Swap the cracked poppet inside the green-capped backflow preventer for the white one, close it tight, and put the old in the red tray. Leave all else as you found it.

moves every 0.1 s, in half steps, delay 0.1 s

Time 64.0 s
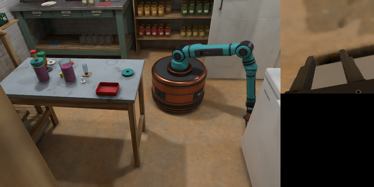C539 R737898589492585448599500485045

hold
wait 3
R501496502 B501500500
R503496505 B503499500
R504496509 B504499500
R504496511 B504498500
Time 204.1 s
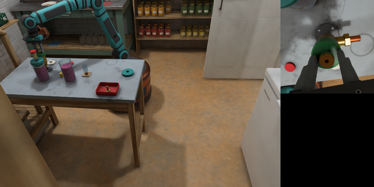C539 R299682615500600500400500499036

R501496502500370500500
R501496502500370500500
R501496502500370502500
R502496500500370502500
R504496501498370500500
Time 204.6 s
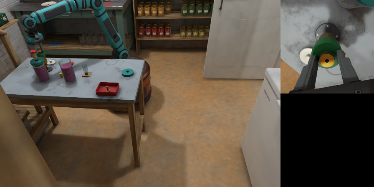C539 R299682615500600500447500415036

R504498501500370500500
R501498502500370500500
R501496502498370501500
R501496502498368500500
R501496502498376500500
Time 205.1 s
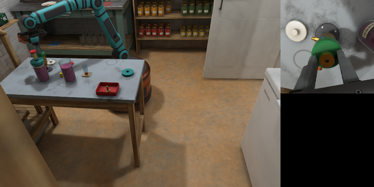C539 R299682615500600500544500410036

R501496502500398500500
R501496502500434500483
R503496503500488500500
R504496501500542500500
R501498502500588500500
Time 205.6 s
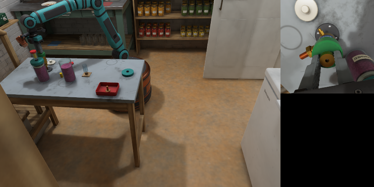C539 R299682615500600500590500455025

R501498502500614500500
R501498502500626500500
R501498502500630502500
R502498500500630502500
R502498500500630500500
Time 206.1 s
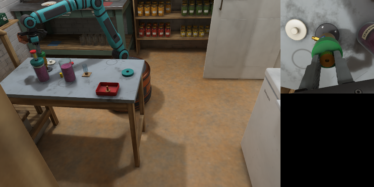C539 R299682615500600500529500404025

R502498500500630500500
R501498502500632500500
R501498502500632500500
R501498502500630500500
R502498500500630500500
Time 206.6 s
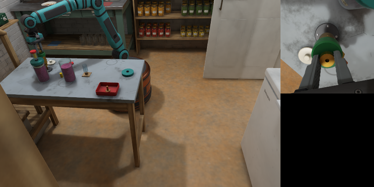C539 R299682615500600500434499425025

R502498500500630500500
R502498500500630500500
R502498500500630500500
R502498500500618500500
R502498500500596500500
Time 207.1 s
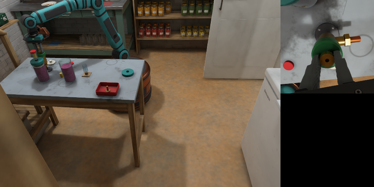C539 R299682615500600500401500515025

R502498500498564500500
R502498500498534500500
hold
hold
hold
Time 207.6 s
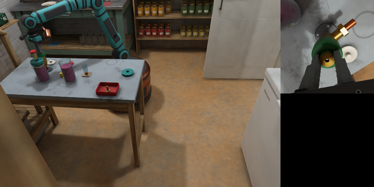C539 R299682615500600500419500558025

R502498500500476500511
R502498500500448500500
R501496502500414500500
R501494502498390500500
R503496503498376500500
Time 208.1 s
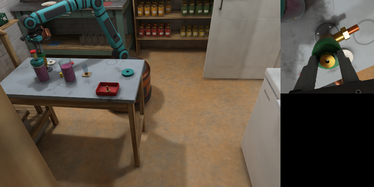C539 R299683615500600500406500535036

R502498500500372500500
R501498502500370502500
R501496502500370502500
R503496503500370500500
R504496501500370500500
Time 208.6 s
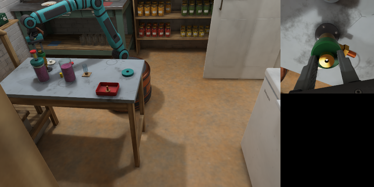C539 R299682615500600500418500442036

R502498500500370500500
R501496502498370500500
R501496502498370500500
R501496502498368501500
R502496500500368502500
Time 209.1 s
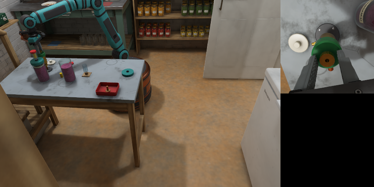C539 R299682615501600500505500400036

R504496501500370502500
R504498501500378500500
R503498503498398500500
R501498502498434500483
R501496502500488500500
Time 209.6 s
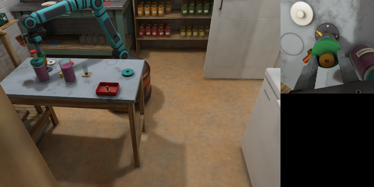C539 R299682615500600500584500446036

R501496502500542500500
R501496502500588500500
R501496502500614500500
R501496502500626500500
R501496502502630500500
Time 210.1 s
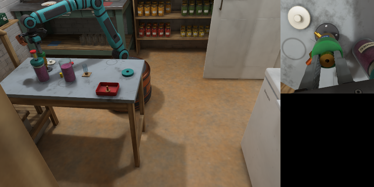C539 R299682615501600500564500423025

R502496500502630500500
R502496500502630500500
R502496500500630500500
R501496502500630500500
R501496502500632500500
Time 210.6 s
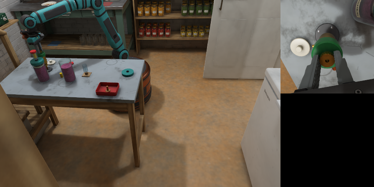C539 R299682615500600500469500405025

R501496502502632500500
R501496502502630500500
R501496502500630500500
R502496500500630500500
R502496500500630500500
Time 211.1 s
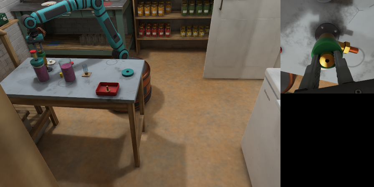C539 R299682615500600500403500475025

R502496500500616500500
R501496502500596500500
R501496502500550500500
R501496502500496500511
R501496502500442500500
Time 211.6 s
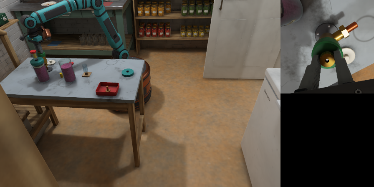C539 R299682615500600500415500552025

R501496502500404500500
R502498500500382500500
R504498501500372500500
R504498501500370500500
R504496501500370500500
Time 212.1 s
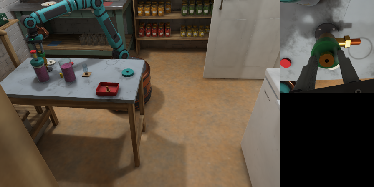C539 R299682615500600500401500487036

R501496502500370500500
R501496502498370500500
R501496502498368500500
R502496500498368500500
R502498500500370502500
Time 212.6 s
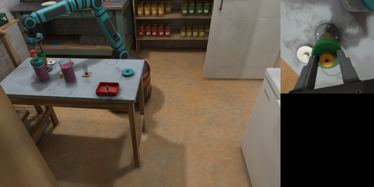C539 R299682615501600500458500409036

R501498502500370502500
R503496503500370502500
R503496503498370500500
R504496501498372500500
R501498502500390500500
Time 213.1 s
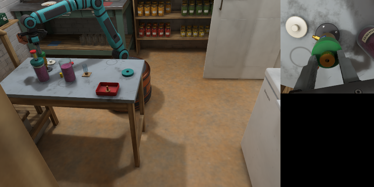C539 R299682615500600500554500416036

R501498502500414500483
R501498502500466500500
R501496502500520500500
R502496500500572500500
R502496500500606500500
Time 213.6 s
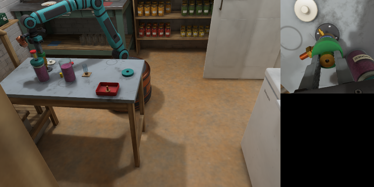C539 R299682615500600500588500452025

R502496500500624502500
R502496500500630502500
R501496502500630502500
R501496502500630500500
R501496502500630500500
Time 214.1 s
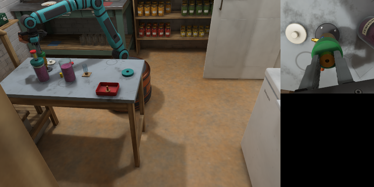C539 R299683615500600500517500401025

R501496502500630500500
R501496502500630500500
R502496500500632500500
R502496500500632500500
R501496502500630500500
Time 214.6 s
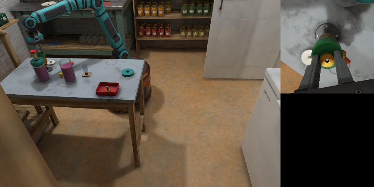C539 R299683615500600500426500433025

R501496502500630500500
R501496502500630500500
R501496502500624500500
R501496502500604500500
R501496502500578500500
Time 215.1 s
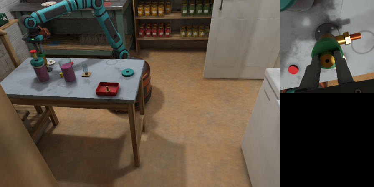C539 R299683615500600500403500526025

R501496502500546500500
hold
hold
hold
R501496502500476500511
